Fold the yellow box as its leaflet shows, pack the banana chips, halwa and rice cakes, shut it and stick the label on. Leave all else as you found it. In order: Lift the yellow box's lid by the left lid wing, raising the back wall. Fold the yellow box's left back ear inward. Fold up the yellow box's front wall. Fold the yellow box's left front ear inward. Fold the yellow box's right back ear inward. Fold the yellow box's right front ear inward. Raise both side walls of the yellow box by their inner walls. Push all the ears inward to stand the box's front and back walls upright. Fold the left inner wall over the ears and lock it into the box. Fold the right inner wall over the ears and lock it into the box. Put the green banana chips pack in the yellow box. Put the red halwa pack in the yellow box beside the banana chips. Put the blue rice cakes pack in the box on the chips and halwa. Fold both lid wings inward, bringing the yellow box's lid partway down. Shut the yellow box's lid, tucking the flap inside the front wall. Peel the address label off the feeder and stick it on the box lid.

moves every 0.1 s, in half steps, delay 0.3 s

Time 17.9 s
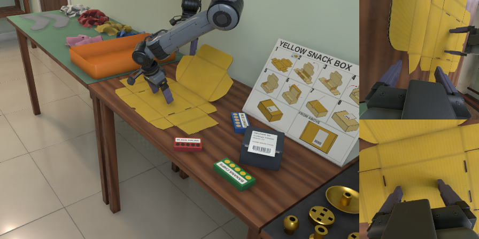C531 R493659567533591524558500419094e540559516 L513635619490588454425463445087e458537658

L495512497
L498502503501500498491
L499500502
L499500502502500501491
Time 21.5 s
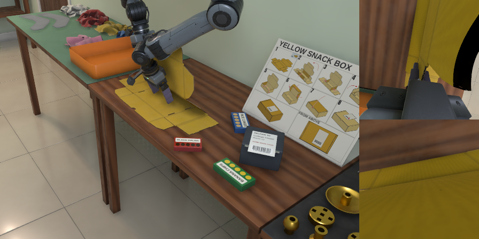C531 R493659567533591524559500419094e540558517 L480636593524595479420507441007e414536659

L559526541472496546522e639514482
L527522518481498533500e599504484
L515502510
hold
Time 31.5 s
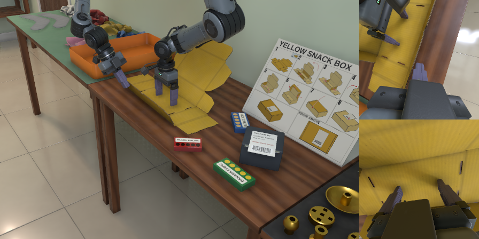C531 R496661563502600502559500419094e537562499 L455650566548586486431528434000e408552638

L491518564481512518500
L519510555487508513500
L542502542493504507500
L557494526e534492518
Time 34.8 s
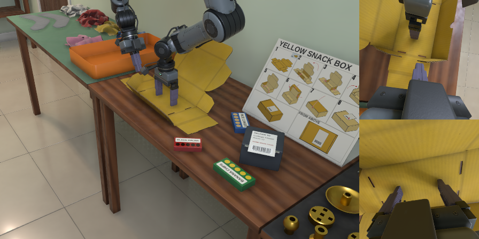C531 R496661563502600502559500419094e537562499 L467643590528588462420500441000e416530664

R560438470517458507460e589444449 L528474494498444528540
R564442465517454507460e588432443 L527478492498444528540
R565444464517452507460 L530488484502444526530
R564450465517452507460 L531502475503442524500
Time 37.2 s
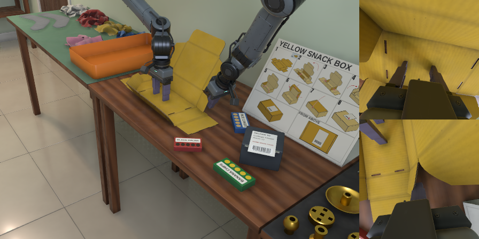C531 R536654542473588538582500558000e568535468 L491661569500600500558500419060e442562627

R461492541e498518532
R471500551
R481512557
R491516547
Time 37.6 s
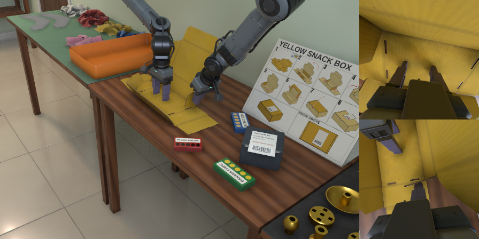C531 R523651545473588538582500558000e565538468 L491661569500600500558500419060e442562626

R507498490
R519480428
R516482396
R503492394
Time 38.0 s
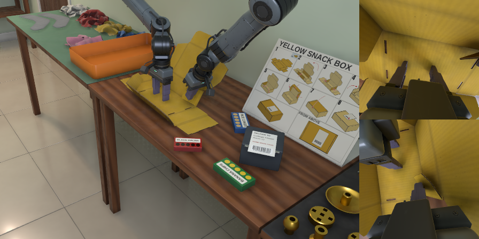C531 R518653556473588538582500558000e564543477 L491661569500600500558500419060e442562626

R486502397
R474506399e488476449
R457508402
R451510408
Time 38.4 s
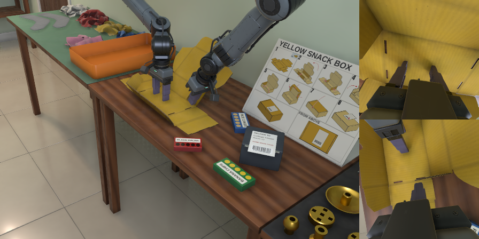C531 R520650538473588538582500558000e565535463 L491661569500600500558500419060e442562627

R438514420
R433514439
R437514475
R456512509
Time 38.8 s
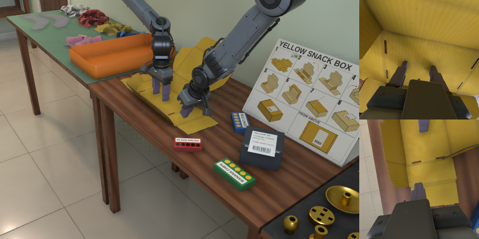C531 R510653514473588538582500558000e559532451 L491661569500600500558500419060e442562627

R491506539
R515498568
R532494593e522514539
R538494616
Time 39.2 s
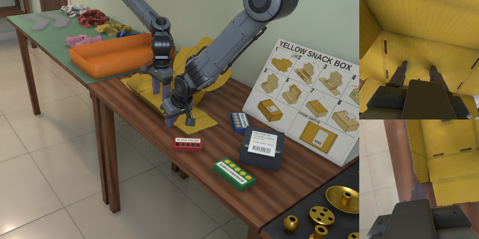C531 R499655508474589537582500558000e555536450 L491661569500600500558500418060e442562627

R497502512500500500510 L498500513500500500500
R472508455494498501505 L498500513
hold
hold
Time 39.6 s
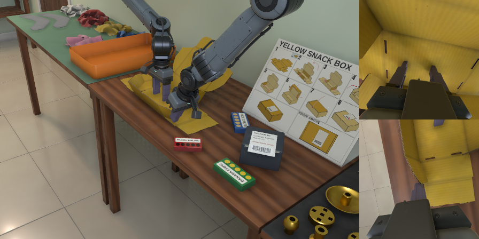C531 R506653522473589538582499558000e558536453 L491661570500600500558500418060e441562627

L503500509
hold
hold
R497502501507506493500 L500508500
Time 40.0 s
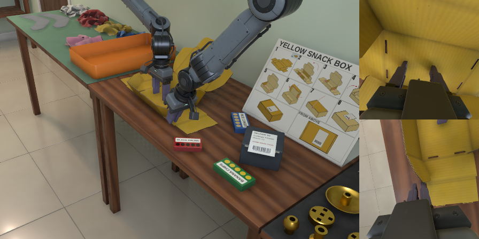C531 R502653513473590535581502558005e558534452 L491661571500600501558500419060e441562628

R488506504519514479500 L499518502
R481508504525520473500 L499522502
R488506514524520471500
R502502526519516474500
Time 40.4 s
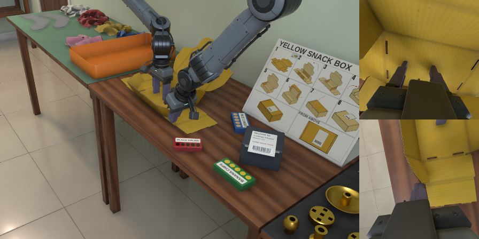C531 R503653513475589537582499557000e557535451 L491661571500600500558500418060e441562628

R512500537514512483500
R523498544503504495500
R528496545492494509500e539490524
R528496552487488520500
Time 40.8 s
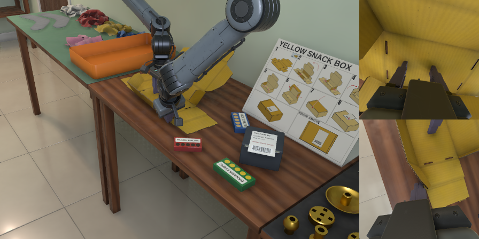C531 R500654517498584554586474543000e545542449 L491661571500600500558500418060e442562627

R519492551483484525500
R504488548483484522500
R491488549485486519500
R476494544489490517500
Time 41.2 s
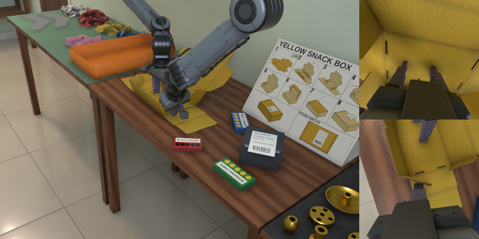C531 R504654527493586551586479546000e551542454 L491661571500600500558500418060e442562627

R469502537493494510500
R461508530497496505500
R454512522
R482506502
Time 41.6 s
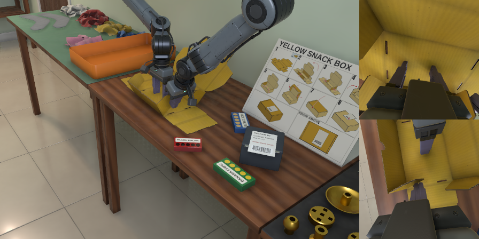C531 R502652537476588541583497556000e557542462 L491661571500600500558500418060e442562627

R530490477e520478484
R562476457
R564470451
R556464451
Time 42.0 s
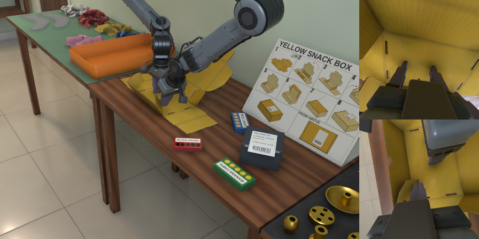C531 R495654542473588539582500557000e554547467 L491661571500600500558500418060e442562627

R556458455
R541466467
R517484485
hold
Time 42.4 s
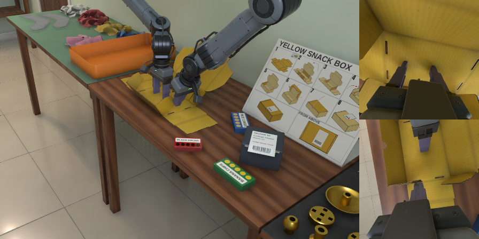C531 R508647533473588539582500557000e561536458 L491661571500600500558500418060e442562627

hold
hold
hold
R502500497
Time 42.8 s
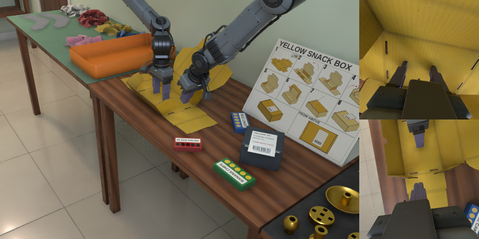C531 R513643529473588539582500557000e563530454 L491661571500600500558500418060e442562627

R503502495
hold
R501500496
hold
hold
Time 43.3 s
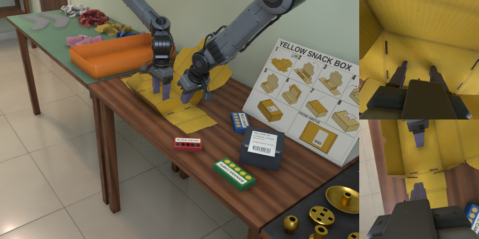C531 R513643529473588539582500557000e563530454 L491661571500600500558500418060e442562627

R512494493489522502500 L496480507
R523488487479544506500 L490438515500500500479e467492521
R523484487477550506500 L480416530497502498500e451484537
R525486488476550503500 L468422548495502497460
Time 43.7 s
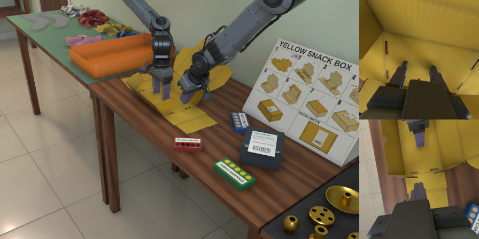C531 R513643528474588538583501556000e563530453 L491660571500600500558500418060e442562627

R524486489478552505500 L460432560495502497460
R522488485477552506500e504492501 L454442566495502497462
R523488487477550506500e508494506 L450460575498504499500
R524488489478550505500 L445478583503506502486
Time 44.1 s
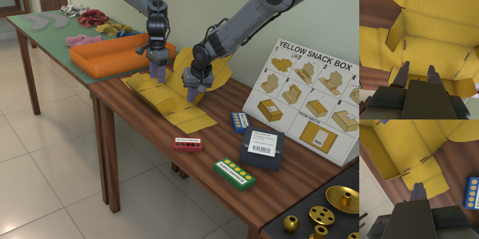C531 R519639525484594530598511519000e563528451 L486644579502600497557497418042e431559634

R527498482477552502500 L441490586505506503500
R527508474477552502500 L440498583505506503492e454438556
R526524467481552500500 L442512581505506503500
R531536460483552496500 L447526580503506502500
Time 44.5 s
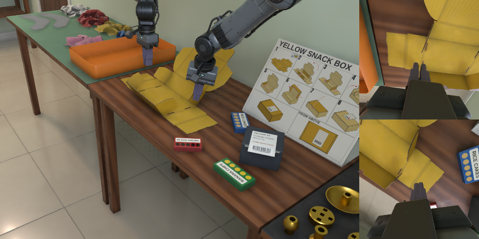C531 R525637521491598517595514473000e563527451 L473636598502600498554497416003e415546650

R529544457484550495500 L448544571502504501500
R525546462484546495500 L457556565
R519550474488534497500 L469562547500502500500
R510550488494522498500e492524519 L482560527
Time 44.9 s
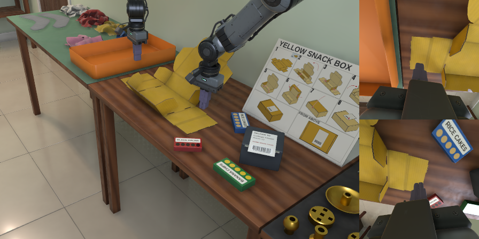C531 R531644513497600506577506437000e561529450 L461641615500600500550500414000e406534658

R506530494497510498500 L493538510
hold
R500502500
L500500500
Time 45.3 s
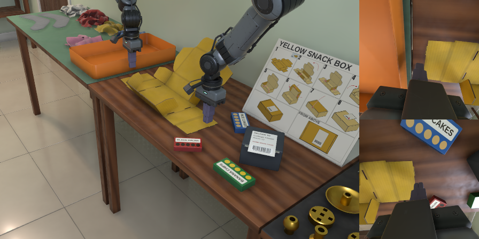C531 R534653509500600501564501423000e560533453 L456652622500600500550500413000e405534657

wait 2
R499500502 L503500499
L504500498
R499500502
hold
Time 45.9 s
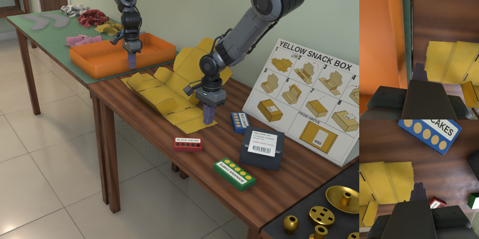C531 R534653509500600500564500423000e559534453 L456653622500600500550500413000e405534657

hold
R499522502 L501522498
R499542502 L503542495
R499540502 L503542495
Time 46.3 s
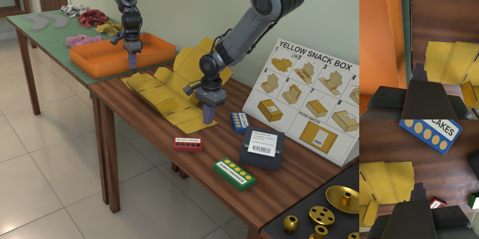C531 R534653510500600500564500423000e559534454 L456653622500600500550501413000e406535657

R499528502 L502528497
R497516505 L502514497e510508499
R494506508 L503504495
R494502508 L504502493
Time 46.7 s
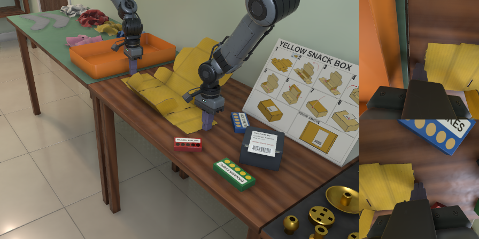C531 R534661510500600500564500423000e557538457 L457661621500600500550500413000e408539654

R493502510503500499500 L506502492501500498500
R495500511510500492500 L506500492505500489500
R495498511517500485500 L506498492509500479500
R495498511520500480500 L506496492511500476500
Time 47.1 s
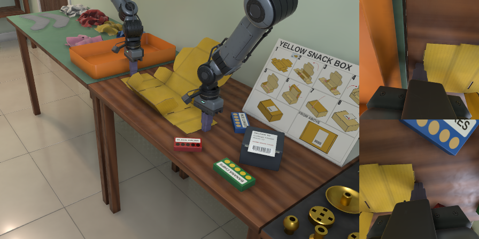C531 R533661510501600499564499423000e557539457 L457661621500600501550501413000e409540654

R495496511520500480500e491500492 L506494492512502474500
R493496510519500482500 L506494492510502473500
R493494510519500482500 L506492492509500475500
R494494508512508489500 L504494491505492484500
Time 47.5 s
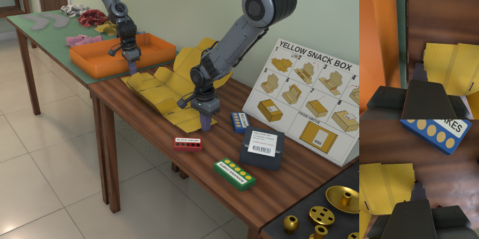C531 R533661511515598511564499423000e555538454 L457661621515598511550502413000e404538653

R493496507507518497500 L504498491502482494500
R497498508504522501500 L504500493499478497500
R495500504502520501500 L503500492499480497500
R494500506502512501500 L502500494499488497500
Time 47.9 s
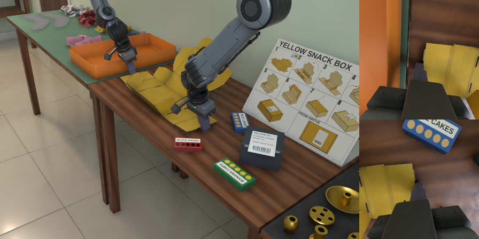C531 R533660511525595517560499420000e553540453 L457660620525595518554501416000e402539651

hold
hold
R492480512507500507500 L507478493491500496500
R492460516513498513500 L509460489483502493500
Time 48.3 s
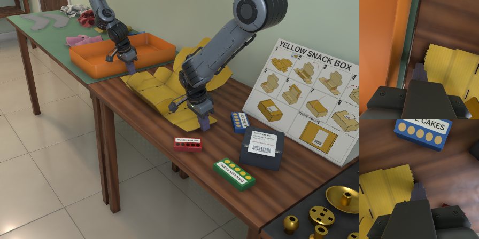C531 R533660511527595515550499413000e551541453 L457660620523595521564502423000e402540649

R488452521515494522500 L512454486474504495500
R485454523515492529500e533450479 L515454481469508496500e495450540
R484454528513490530500 L519452474466510497500
R480452530513490530500 L520454470465512498500
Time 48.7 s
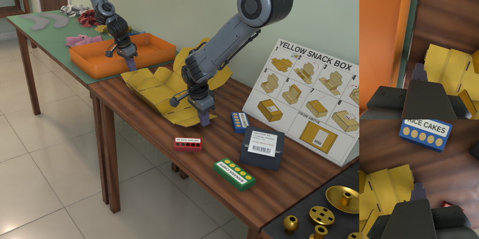C531 R532655512521596520551506414000e552538450 L458655619526596514563494423000e400536652

R474452533514488533500 L521454464465512498500
R472454539514488533500 L525454459465512498500
R466454547515490532500 L532454452466510497500
R461456556518492531500 L538456446466508494500
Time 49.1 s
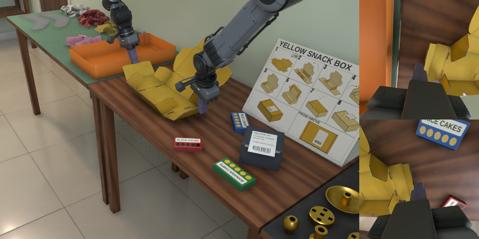C531 R528645517498595530554526420000e559528446 L461645614527596488557474422000e399527659

R456462560520494525500 L541462438468506491500
R454468566522498522500 L544470433472502488500
R450480568516500515500e501530527 L546480430481500490500
R450494568511500509500e499540538 L546494430488500492500
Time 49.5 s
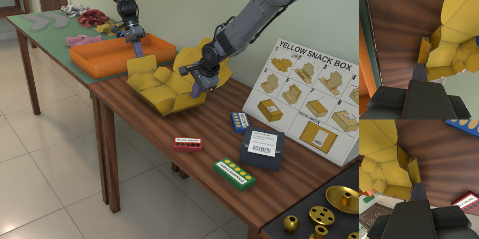C531 R521635528475588540551547428000e562524447 L469635604529588463550453427000e401524662

R453510567507498504500 L547510433493500496500
R456524562 L544524438
R463536552 L536536445e540552472
R471536541 L526536460
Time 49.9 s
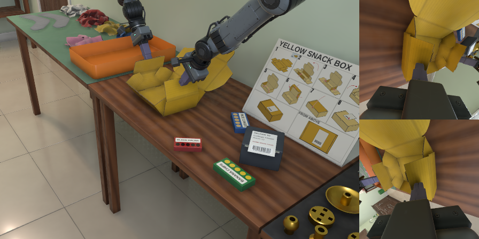C531 R510632543466580549546560434000e562530452 L479632589534580452546441434000e404530660

R484498521 L513496480502502501500
R498454503499496497510 L502454497503504499510
R508438491499484490500 L496440509509514497500
R514446483500472481524 L491446518516528494524
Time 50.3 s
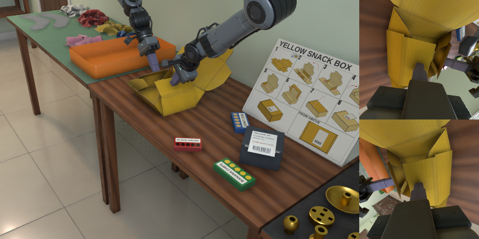C531 R503638554466580549546560435000e558541462 L486638578534580451546440434000e412541654

R515460481500462474500e530472505 L488458521525540490500
R513470480499452468529 L487470520531548489539
R515476481497448465500 L487476520534552489500
R515480481497448465515 L487480520534554489527
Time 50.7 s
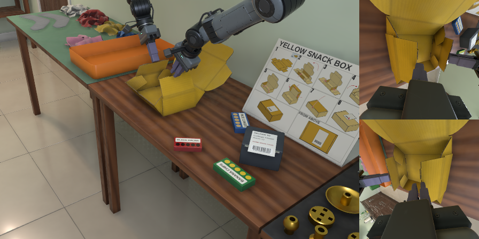C531 R505626551467583544561554443017e562536460 L485626581530584454533446423004e412536658

R513482484500446467500 L488484518531554489500
R512488486501444469514 L492488516528554490514
R512498489502442472500e520496532 L494498513524556489500e529498510
R512508493502442475514e518498534 L497508512519558489514
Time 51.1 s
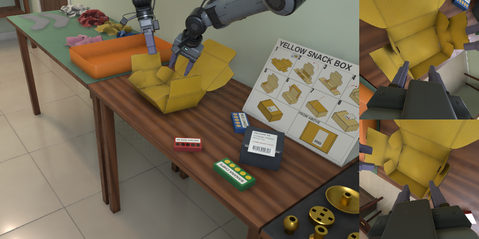C531 R508621547475591532590534473053e567533464 L482621585522592467493467406053e415534662

R509514497504442479500e512500532 L499514512519560489500
R508516496503440481514 L499516512518560490514
R509516494503440481500 L502516508517560489500
R509514497502444482500 L501514510515556491500
